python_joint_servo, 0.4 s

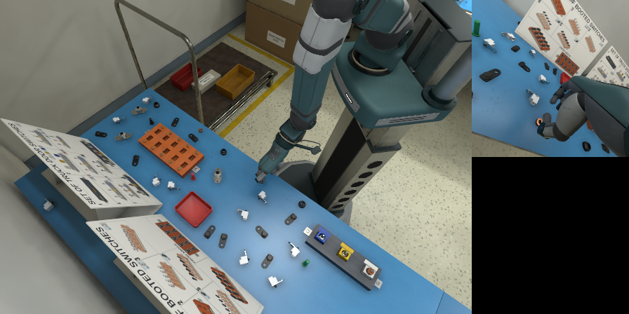R joints -30 52 137 -48 0, 393 206 61, 3 2 -100, 87 49 4, 13, tips 18 27 106, 18 67 108, 7 43 74. Torso joints 857. Base. Camera 579 613 870, -10 -52 -85, -99 15 2
arm.servo_j([-0.515, 0.906, 2.397, -0.846, 0.001])
arm.gripper.move(0.013)
arm.move_thumb(0.018, 0.027, 0.106)
arm.move_index(0.018, 0.067, 0.108)
arm.move_middle(0.007, 0.043, 0.074)
torso.move(0.857)
base.move(0.000, 0.000, 0.000)

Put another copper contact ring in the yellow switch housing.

arm.servo_j([-0.466, 0.957, 2.366, -0.865, 0.001])
arm.move_middle(0.007, 0.044, 0.074)
base.move(0.000, 0.000, 0.001)
